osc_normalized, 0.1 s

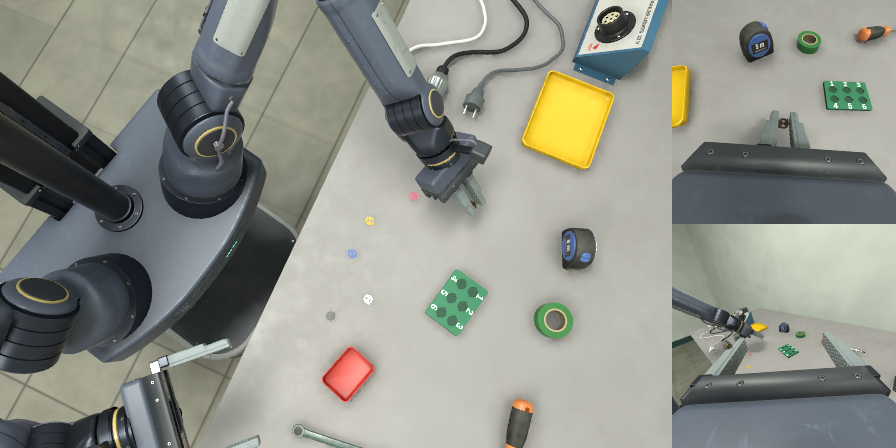R 376 -83 285, 57 82 -7, 82 -58 -3, 110. L 501 367 71, 72 -7 -69, -9 -100 0, 15. Camera 440 46 937, -13 17 -98, 82 58 -1

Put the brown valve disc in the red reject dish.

[0.000, 0.000, 0.000, 0.000, 0.000, 0.000, -1.00, -0.032, -0.033, 0.077, 0.017, -0.021, -0.025, 0.77]
